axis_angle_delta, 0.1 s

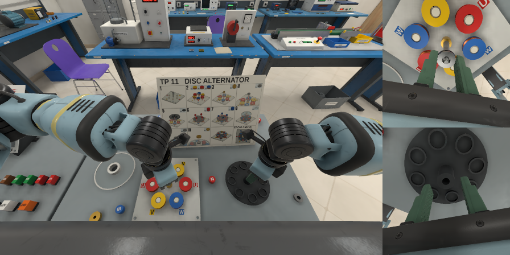R 352 -215 74, 0 0 -100, 71 -71 0, 44. L 333 81 99, 0 0 -100, -87 -50 0, 27. Base. Head 0 50. Camera 186 0 519, 64 0 -77, 0 -100 0

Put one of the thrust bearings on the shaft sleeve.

right position: 0.0 0.0 0.0
left position: 0.0 0.0 -0.3; gripper: 1.7
base: 0.0 0.0 0.0
